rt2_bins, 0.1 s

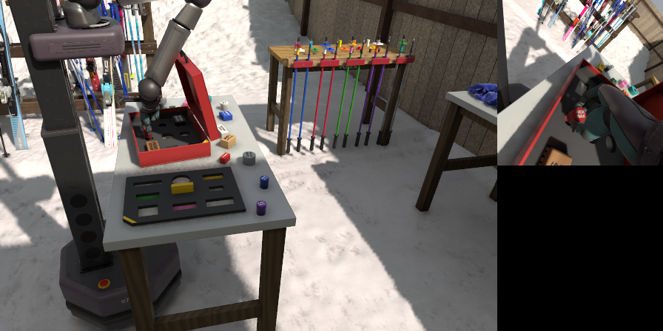R 197 -3 834, 0 0 -100, 2 100 0, 22, tips 15 27 124, 24 65 125, 5 63 125, -10 42 56, -22 42 51. Base. Camera 66 -1332 1471, 33 78 -52, 93 -38 3

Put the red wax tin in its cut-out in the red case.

0 128 128 126 129 129 129 236 128 128 128 128 128 128 128 128 128 128 128 128 128 128 128 128 128 128
